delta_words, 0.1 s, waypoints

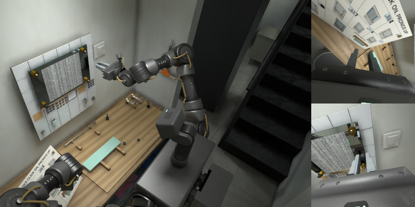R -203 723 979, -80 17 58, 59 0 81, 17. L -296 1048 508, -29 91 31, -14 -36 92, 30. Base. Camera 1315, 8 70 71, 99 -12 0

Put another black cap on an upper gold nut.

R left 22 up 51 near 9 tipaway 5 tipleft 7 close 9 L left 1 away 1 B500500500
